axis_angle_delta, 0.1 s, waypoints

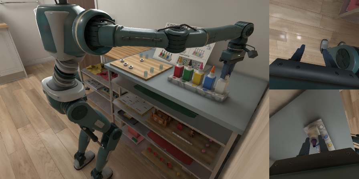R 474 -643 985, -1 0 -100, -96 29 1, 28. L 144 290 462, -1 0 -100, -1 -100 1, 61. Base. Camera -311 -790 1309, 61 59 -53, 70 -71 1

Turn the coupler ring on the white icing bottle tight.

right position: 0.0 0.1 0.0; rotation: -0.01 0.02 -1.00 26.6; gripper: 2.3
left position: 0.0 0.0 0.0; rotation: 0.29 -0.76 0.58 0.9
base: 0.1 0.1 0.0
